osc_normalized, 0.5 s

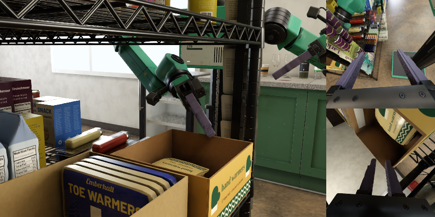R 533 184 131, 51 71 -49, -68 -1 -73, 22. L 266 263 231, 16 -77 -62, -98 -17 -4, 80. Camera 1105 438 291, -83 -53 -19, -54 84 1

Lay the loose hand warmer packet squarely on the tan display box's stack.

[-0.303, -0.399, 0.089, 0.008, -0.231, -0.008, -0.25, 0.000, 0.000, 0.000, 0.000, 0.000, 0.000, -1.00]
